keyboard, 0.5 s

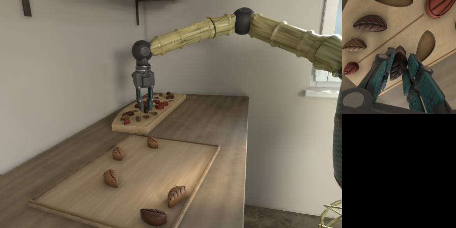R -118 286 1085, 0 100 -1, 94 0 35, 25. Base. Camera 362, -1 29 96, 100 2 0

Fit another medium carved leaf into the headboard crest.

> f2 w3 e2 j1 x10
